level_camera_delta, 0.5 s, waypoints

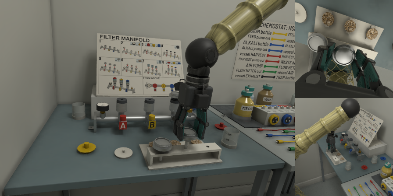R 147 255 518, -1 100 1, 97 0 25, 56. Camera 362, 2 29 96, 100 -8 0

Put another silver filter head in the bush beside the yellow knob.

R462424572500502500495
